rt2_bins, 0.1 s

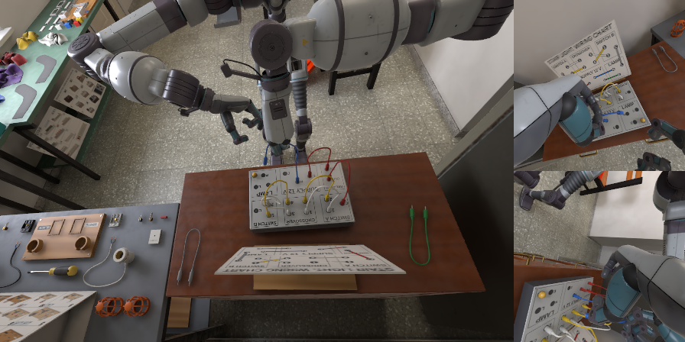R 562 -114 209, 61 47 -64, -71 69 -17, 28, tips 24 24 133, 25 92 135, 9 54 92. L 639 -48 269, -25 -5 -97, -95 -17 25, 0, tips 24 -49 134, 28 -65 136, 9 -56 79. Base. Camera 1030 -27 799, -49 -12 -86, 3 99 -16

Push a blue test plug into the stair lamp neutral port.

0 142 121 136 120 125 128 194 128 128 128 128 128 128 128 128 128 128 128 128 128 128 128 255 128 128 128 128 128 128 128 128 128 128 128 128
